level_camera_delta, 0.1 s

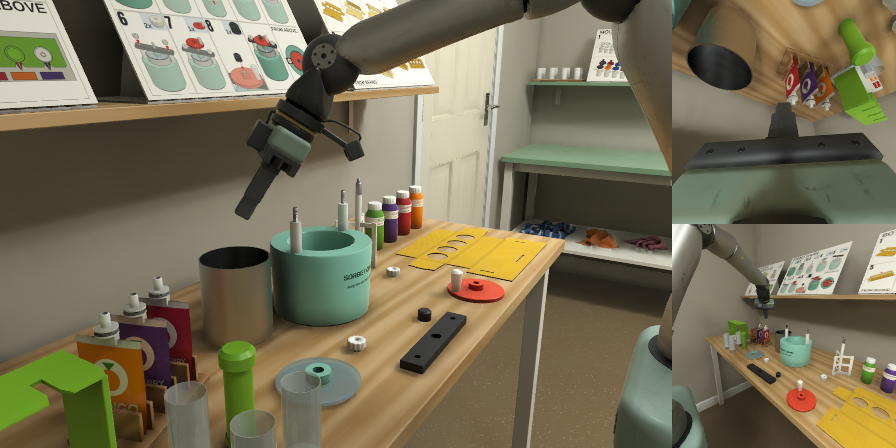R -124 181 723, -53 84 -12, 22 0 -98, 0. Camera 424, 0 27 96, 100 0 0

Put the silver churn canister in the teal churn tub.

R500500500500500500501
